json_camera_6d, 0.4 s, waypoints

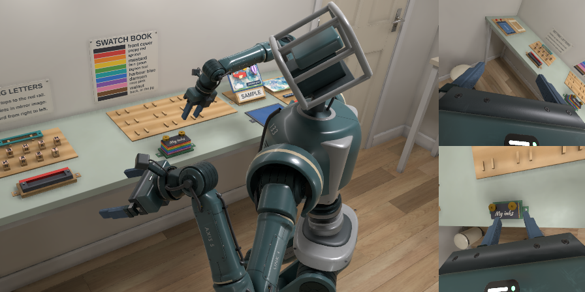R -105 -114 1610, -41 68 61, 70 -19 68, 46. L -218 101 955, -85 18 49, 28 -65 71, 110. Base. Camera 934, 7 -84 -54
{"right": {"position": [-0.105, -0.114, 1.610], "rotation": [-0.577, -0.713, 0.398, 0.704, -0.188, 0.684], "gripper": 0.046}, "left": {"position": [-0.218, 0.101, 0.955], "rotation": [-0.446, -0.741, -0.502, 0.276, -0.647, 0.711], "gripper": 0.110}, "base": [0.000, 0.000, 0.000]}

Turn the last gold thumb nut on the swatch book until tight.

{"right": {"position": [-0.089, -0.123, 1.596], "rotation": [-0.533, -0.771, 0.349, 0.684, -0.149, 0.714], "gripper": 0.046}, "left": {"position": [-0.217, 0.101, 0.956], "rotation": [-0.446, -0.742, -0.501, 0.276, -0.647, 0.711], "gripper": 0.110}, "base": [0.000, 0.000, 0.000]}
